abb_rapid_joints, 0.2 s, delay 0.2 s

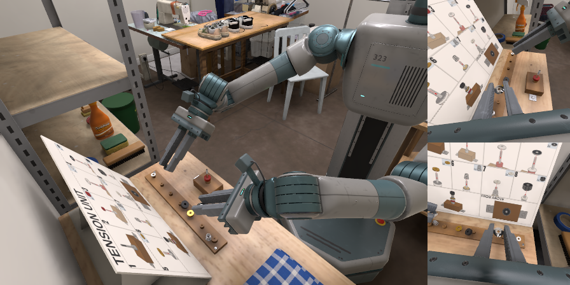R joints 36 48 -16 116 -146 89 36, 700 -442 101, 75 -12 -65, -17 -99 -1, 24. L joints 67 -12 -38 50 -112 71 -38, 753 -271 102, 10 -80 -60, -98 -17 6, 23. Torso joints 634. Base. Camera 1024 -2 600, -60 -49 -63, -60 80 -4
T_ROB_R: MoveAbsJ [35.8,48.4,-15.5,116.5,-146.1,88.7,36.3], vmax, fine, tool0;
T_ROB_R: g_MoveTo 24.0;
T_ROB_L: MoveAbsJ [67.5,-12.0,-38.0,50.3,-111.5,70.6,-38.4], vmax, fine, tool0;
T_ROB_L: g_MoveTo 22.5;
Set_torso [634.4];
Set_base [0.0,0.0,0.0];

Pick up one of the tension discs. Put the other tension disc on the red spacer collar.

T_ROB_R: MoveAbsJ [34.6,46.5,-13.1,129.3,-139.0,94.9,41.4], vmax, fine, tool0;
T_ROB_R: g_MoveTo 14.1;
T_ROB_L: MoveAbsJ [70.6,-15.5,-27.1,38.1,-103.1,78.0,-15.0], vmax, fine, tool0;
T_ROB_L: g_MoveTo 14.6;
Set_base [-0.1,0.0,0.0];
